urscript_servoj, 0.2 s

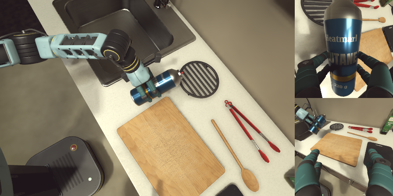R joints -33 29 63 137 -87 76 -119, 371 -387 195, 79 39 -48, 43 -90 -3, 112, tips 19 -66 131, 19 66 131, -19 66 131, -19 -66 131. L joints 59 12 -48 79 -125 79 -58, 598 -26 120, 32 -46 -82, -34 -87 36, 58, tips 19 35 130, 19 -39 131, -19 -39 131, -19 35 131. Torso joints 744. Camera 398 -214 744, 25 25 -93, 84 -54 8
servoj([-0.5828, 0.5134, 1.1047, 2.3901, -1.5114, 1.3187, -2.0724]) # right
rq_move(0) # right
set_thumb([0.019, -0.066, 0.131]) # right
set_index([0.019, 0.066, 0.131]) # right
set_middle([-0.019, 0.066, 0.131]) # right
set_ring([-0.019, -0.066, 0.131]) # right
servoj([1.0334, 0.2110, -0.8365, 1.3847, -2.1807, 1.3779, -1.0207]) # left
rq_move(123) # left
set_thumb([0.019, 0.035, 0.130]) # left
set_index([0.019, -0.039, 0.131]) # left
set_middle([-0.019, -0.039, 0.131]) # left
set_ring([-0.019, 0.035, 0.131]) # left
set_torso([0.744])

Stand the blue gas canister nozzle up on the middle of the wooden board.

servoj([-0.5834, 0.5122, 1.1051, 2.3914, -1.5119, 1.3185, -2.0725]) # right
servoj([0.9672, 0.2193, -0.8589, 1.5224, -2.2570, 1.2131, -1.0434]) # left
rq_move(157) # left
set_thumb([0.019, 0.000, 0.118]) # left
set_index([0.019, 0.015, 0.106]) # left
set_middle([-0.019, 0.015, 0.106]) # left
set_ring([-0.019, -0.016, 0.105]) # left
